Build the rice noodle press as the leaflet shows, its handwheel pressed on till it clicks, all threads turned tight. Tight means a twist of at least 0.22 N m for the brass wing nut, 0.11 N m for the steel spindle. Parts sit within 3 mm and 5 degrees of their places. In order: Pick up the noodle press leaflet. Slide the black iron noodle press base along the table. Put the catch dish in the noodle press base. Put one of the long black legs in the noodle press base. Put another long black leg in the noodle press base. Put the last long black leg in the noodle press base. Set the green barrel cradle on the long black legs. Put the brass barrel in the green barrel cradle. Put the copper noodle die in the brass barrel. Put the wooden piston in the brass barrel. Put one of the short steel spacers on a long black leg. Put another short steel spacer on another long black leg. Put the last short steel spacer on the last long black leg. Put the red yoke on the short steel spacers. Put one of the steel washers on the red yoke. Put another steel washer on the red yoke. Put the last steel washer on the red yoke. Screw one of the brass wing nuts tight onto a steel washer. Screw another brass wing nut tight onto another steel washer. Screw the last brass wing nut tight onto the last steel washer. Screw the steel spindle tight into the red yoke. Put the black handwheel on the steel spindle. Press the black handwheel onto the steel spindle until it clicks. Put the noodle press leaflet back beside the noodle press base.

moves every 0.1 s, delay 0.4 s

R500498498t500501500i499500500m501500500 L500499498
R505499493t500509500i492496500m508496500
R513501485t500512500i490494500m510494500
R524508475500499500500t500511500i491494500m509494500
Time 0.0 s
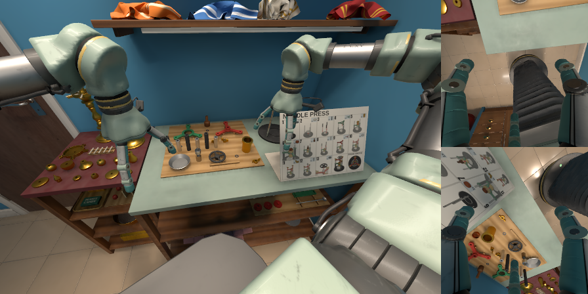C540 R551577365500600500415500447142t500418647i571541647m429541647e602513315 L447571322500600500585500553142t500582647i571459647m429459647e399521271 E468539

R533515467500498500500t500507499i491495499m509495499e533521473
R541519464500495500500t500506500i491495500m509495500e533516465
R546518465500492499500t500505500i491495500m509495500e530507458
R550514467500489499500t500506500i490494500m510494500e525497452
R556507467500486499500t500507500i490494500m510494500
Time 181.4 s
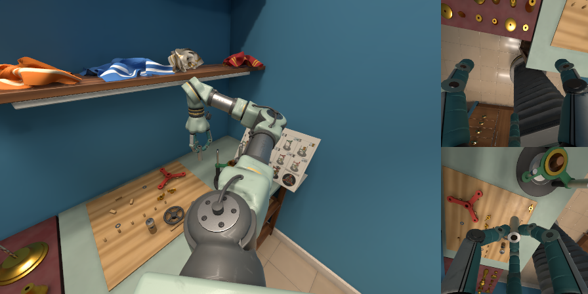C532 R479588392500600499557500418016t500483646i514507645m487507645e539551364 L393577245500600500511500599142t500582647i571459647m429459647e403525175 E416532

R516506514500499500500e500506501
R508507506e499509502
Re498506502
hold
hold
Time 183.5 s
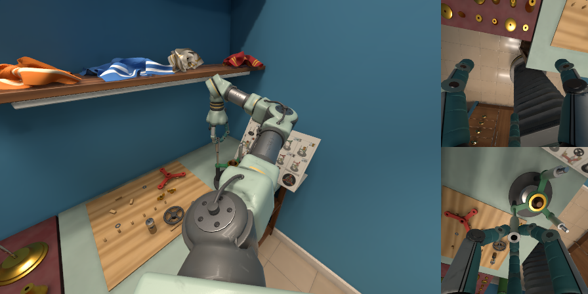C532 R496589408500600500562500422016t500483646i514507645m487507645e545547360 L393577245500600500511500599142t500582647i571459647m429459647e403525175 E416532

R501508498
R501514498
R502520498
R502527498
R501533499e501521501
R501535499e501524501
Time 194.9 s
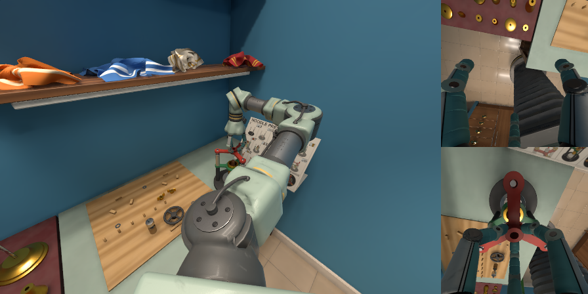C532 R516602407500600497544497410025t500480646i518510646m482511646e557543351 L393577245500600500511500599142t500582647i571459647m429459647e403525175 E416532

R501499498
R501502499499499501500t500511495i484491491m516491491
Rt500504499i494497498m506497498
R501500499t500499500i501500500m499500500
Rt500498500i502501500m498501500
Rt500497500i503501500m497502500
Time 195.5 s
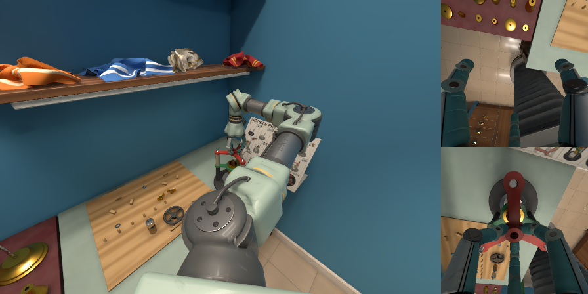C532 R516603407500600497544497410025t500480646i518510646m482511646e557544351 L393577245500600500511500599142t500582647i571459647m429459647e403525175 E416532

Rt500496500i504502500m497502500
Rt500495500i504503500m496502500
Rt500496500m496502500
Ri502501500
hold
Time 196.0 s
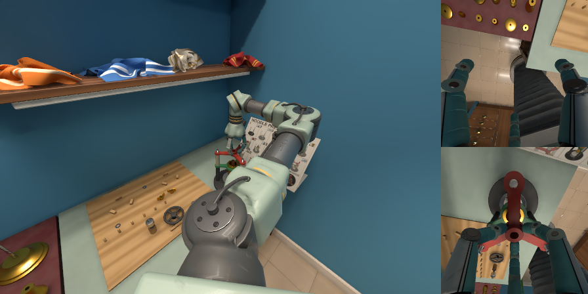C532 R516604407499600496544497410032t500476646i521512646m479512646e557544351 L393577245500600500511500599142t500582647i571459647m429459647e403525175 E416532

R501497499t500499500i501500500
R501491499502500500500e500500500
R501484498504500499500e502498498
R501481498e502495497
R501483498
R501488499
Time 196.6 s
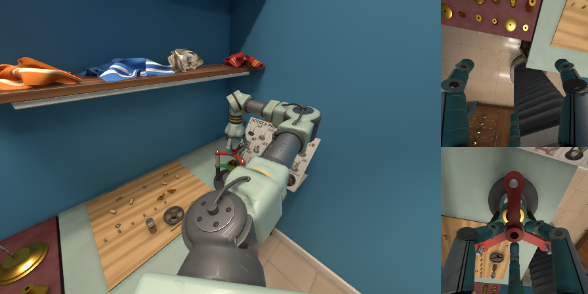C532 R516604407499600496544497410041t500472646i525514646m475514646e557544351 L393577245500600500511500599142t500582647i571459647m429459647e403525175 E416532

hold
hold
hold
R501499498
hold
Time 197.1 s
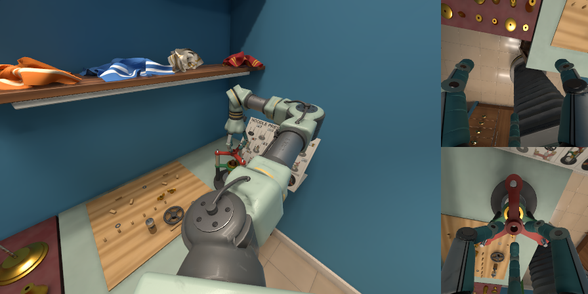C532 R516598407500600500544500410042t500471646i525514646m475515646e558542350 L393577245500600500511500599142t500582647i571459647m429459647e403525175 E416532

Rt500492503i507504503m493504503
Rt500476505i521513505m478512505
Rt500460502i536521502m464521502
Rt500461498i537522497m463521497
Rt500471495i526515495m474515495
Rt500485496
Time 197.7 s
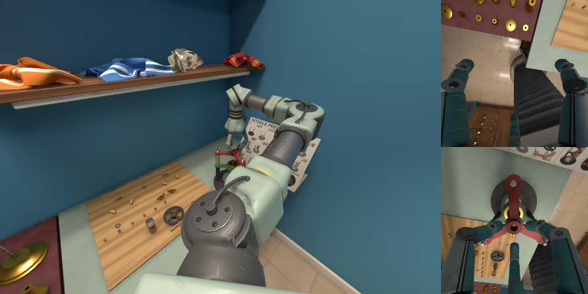C532 R516598407500600500544499410051t500466648i529517648m471517648e558542350 L393577245500600500511500599142t500582647i571459647m429459647e403525175 E416532

Rt500493498
hold
Rt500500501
R499498498t500507501i497498500m503498500
R489498494t500514500i490494500m510494500
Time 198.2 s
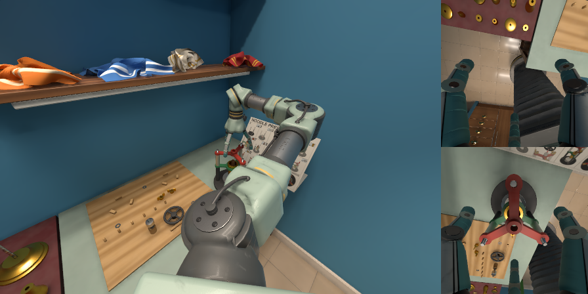C532 R516598407500600500544499410142t500418646i570541647m430541647e558542350 L393577245500600500511500599142t500582647i571459647m429459647e403525175 E416532

R476499488i490494500m510494500
R459502479500499500500t500509499i491495499m509495499
R446507472500497500500t500506500i491495500m509495500e484510514
R439517465500494501500t500505500i490494500m510494500e481518517
R439528461500491501500t500505500i490494500m510494500e478524519
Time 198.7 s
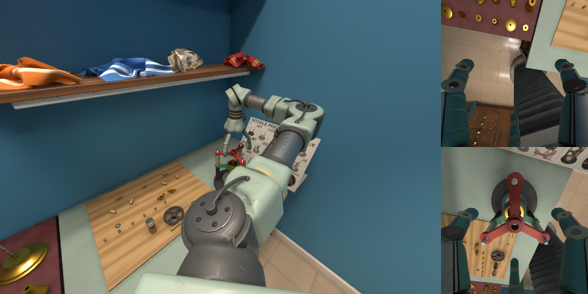C532 R514598406500600500544499410130t500428647i563537647m436537647e558542350 L393577245500600500511500599142t500582647i571459647m429459647e403525175 E416532

R445540459500490501500t500506500i490494500m510494500e479525517
R451548458500489500500t500507500i490494500m510494500e477525517
R456554458500490500500t500508500i490494499m510494499e477525516
R460557459500490500500t500509500i490494495m510494495e474525516 Le500499502
R464560462500491501500t500509500i490494490m510494490
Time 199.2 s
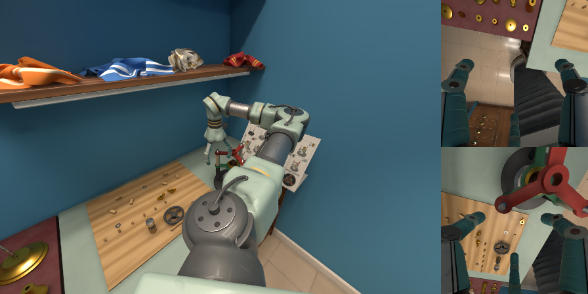C532 R491605394500600500551500414101t500438647i549528647m451528647e552547356 L393577245500600500511500599142t500582647i571459647m429459647e403525175 E416532

R469560466500492501500t500509500i489494488m511494488
R476556472500494501500t500511494i490494491m510494491
R483549479t500512490i491495495m510495495
R491538487t500512488i491495498m509495498e481510507
R496527493t500512491i495497499m505497499
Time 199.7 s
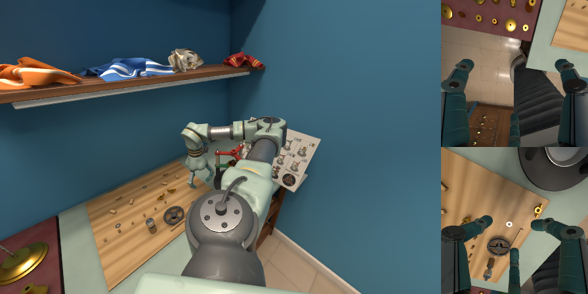C532 R473629377501600500563500422066t500451647i532519639m468518639e542557362 L393577245500600500511500599142t500582647i571459647m429459647e403525175 E416532

R499515497t500509496i496498500m503498500
Rt500506498
Rt500505499
Rt500504500
Rt500498500m501499499
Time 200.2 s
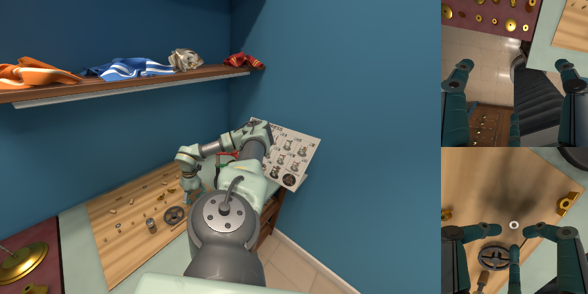C532 R467647370500600500566500425034t500470633i520512632m480511632e533562366 L393577245500600500511500599142t500582647i571459647m429459647e403525175 E416532

Rt500499499i496498498m505498498
Rt500503500i501500500m501500500
Rt500505499i496498498m503498498
Rt500508497i493495495m507496495
Rt500501501i502501501m498501501
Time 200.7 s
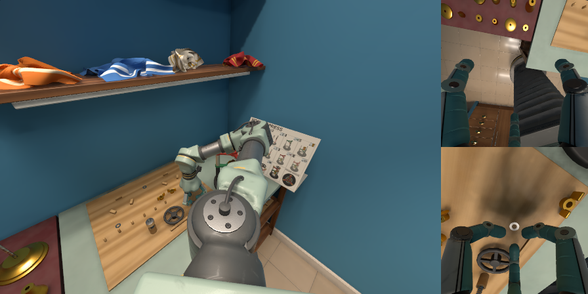C532 R467648370500600500566500425029t500475632i518511633m481510632e532562367 L393577245500600500511500599142t500582647i571459647m429459647e403525175 E416532

hold
hold
hold
hold
hold
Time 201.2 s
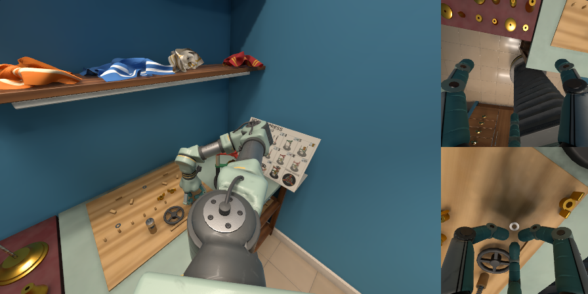C532 R467648370500600500566500425020t500481632i515509631m485509630e532562367 L393577245500600500511500599142t500582647i571459647m429459647e403525175 E416532

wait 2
R501507499
R501515499
R501520499
R500519499
R501514500
R501510499
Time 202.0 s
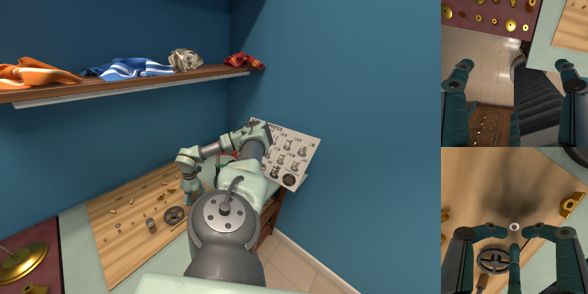C532 R467650370500600500566500425026t500479633i519511633m482511632e532562367 L393577245500600500511500599142t500582647i571459647m429459647e403525175 E416532

hold
Rt500504500i497498500m503498500
Ri492495501m504498501
Rt500504501i496498501
Rt500503501i496498501m503498501
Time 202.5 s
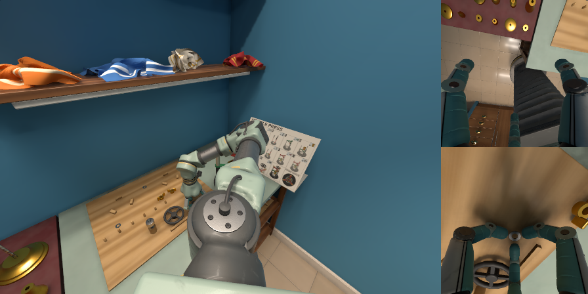C532 R466656371500600500566500425026t500479632i519511632m482511632e528562368 L393577245500600500511500599142t500582647i571459647m429459647e403525176 E416532

Rt500503501i497499501m504498501
Rt500503501
Rt500502498i496497497m504497497
Rt500510492i485491487m515491487
Rt500518485i476486476m524486476
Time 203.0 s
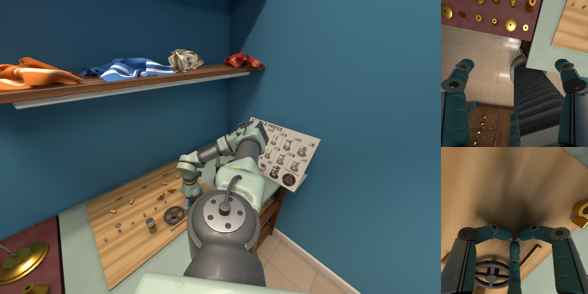C532 R466656371500600500566500425015t500485632i513507632m486508632e528563368 L393577245500600500511500599142t500582647i571459647m429459647e403525176 E416532

R502497500t500520484i474486474m526485474
R502491500i474485473m526485473
R502483499t500520483
R501478498t500519484i475487475m524486476
R501481498t500518486i476488478m522487480
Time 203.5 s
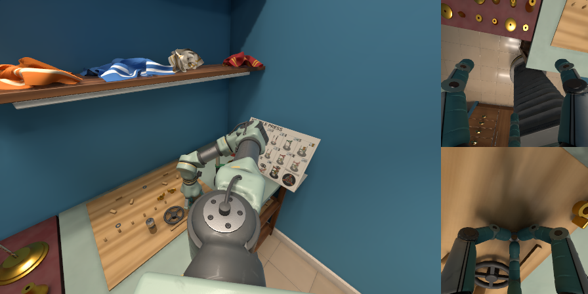C532 R466656371500600500566500425014t500485632i513507632m487508632e528563368 L393577245500600500511500599142t500582647i571459647m429459647e403525176 E416532

Ri476489479m521487481
Rt500517486
Ri477489480m520488481
Rt500516487i478489481m520488482
Rm519488482
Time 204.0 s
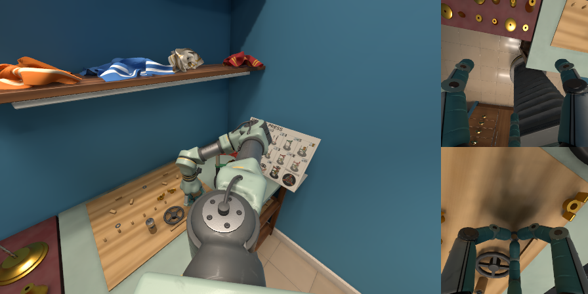C532 R467651370500600500566500425014t500485633i513506632m488508632e531561367 L393577245500600500511500599142t500582647i571459647m429459647e403525175 E416532

Rm519488483
R504493501i479490482
R509484505e510501496
R516472512500499500500e522498492
R523459518500498500500e528494489
R531449523500495500500e532488486
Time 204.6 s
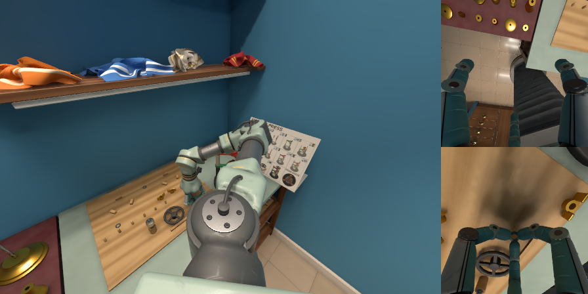C532 R467650370500600500566500425014t500485633i513506632m487508632e531561367 L393577245500600500511500599142t500582647i571459647m429459647e403525175 E416532

R535442527500491500500
R538439529500487500500
R539439531500484500500
R540440532500481500500e521471485
R542441534500479500500e515470487
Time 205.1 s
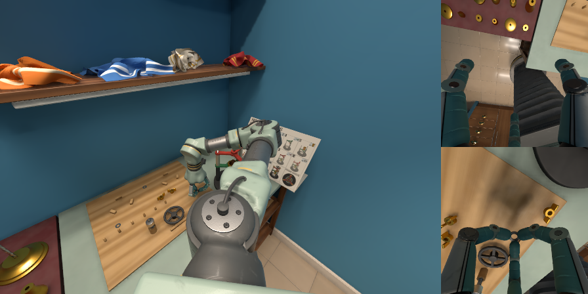C532 R473639376500600500567500426014t500485633i513507632m487508632e540560363 L393577245500600500511500599142t500582647i571459647m429459647e403525175 E416532

R544445536500477500500e513471487
R546449539500476500500
R549456542501475500500
R552464546501475499500
R553474547501476499500
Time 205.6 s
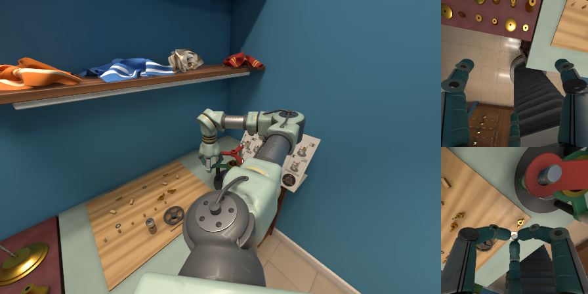C532 R489614390500600500582500443014t500485633i513507632m487508632e552548356 L393577245500600500511500599142t500582647i571459647m429459647e403525175 E416532

R553484547500478499500e487489506
R548494543500482500500
R541503536500487500500
R531510527501492500500
R519514516
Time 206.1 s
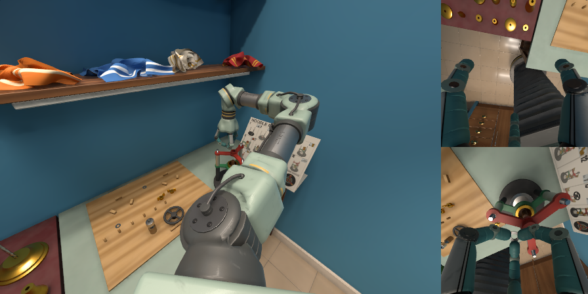C532 R510596408500600500597500475014t500485633i513507632m487508632e553536352 L393577245500600500511500599142t500582647i571459647m429459647e403525176 E416532

R510513507
hold
hold
hold
hold
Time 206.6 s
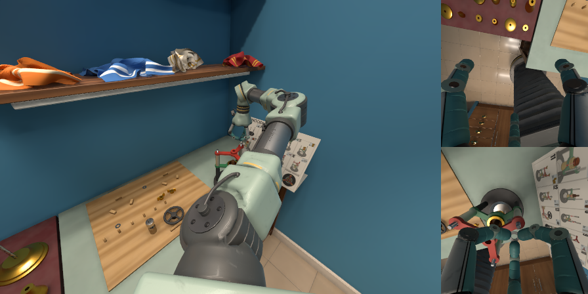C532 R526598423500600499600500493014t500485633i513507632m487508632e548537355 L393577245500600500511500599142t500582647i571459647m429459647e403525175 E416532

R502503499
R502507500
R502509500m518488484
R501508499
R501504499
hold
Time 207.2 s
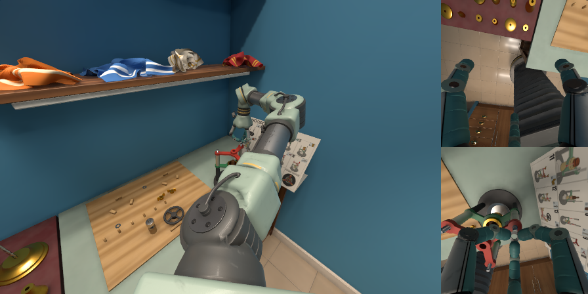C532 R527600423500600500600500493014t500485633i513507632m487508632e548538356 L393577245500600500511500599142t500582647i571459647m429459647e403525175 E416532

hold
hold
R501502498
R501505498
R501508498
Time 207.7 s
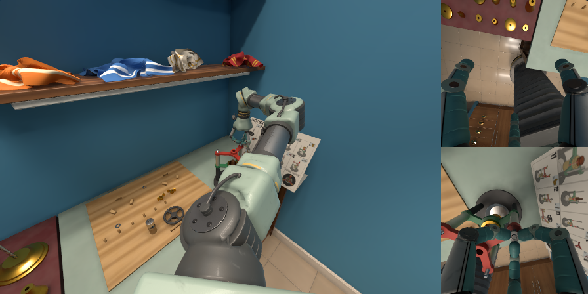C532 R527604424500600500600500493014t500485633i513507632m487508632e548540356 L393577245500600500511500599142t500582647i571459647m429459647e403525175 E416532

R501508499t500512490i484491487m514491488
R501506499t500504497i494497496m505497497
Rt500499500i501500500m499500500
Rt500498500i502501500m498501500
Rt500496500i503502500m497502500
Rt500494500i505503500m495503500
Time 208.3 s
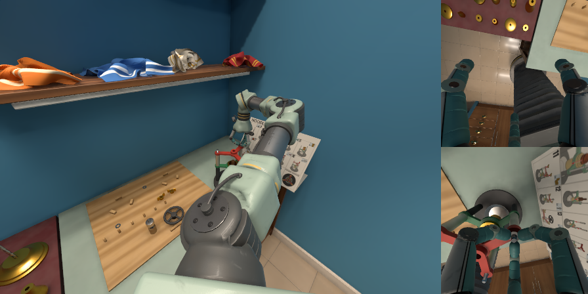C532 R527606424500600500600500493014t500485633i513507632m487508632e549541356 L393577245500600500511500599142t500582647i571459647m429459647e403525175 E416532

hold
hold
R500496499
R500486499
R498476498
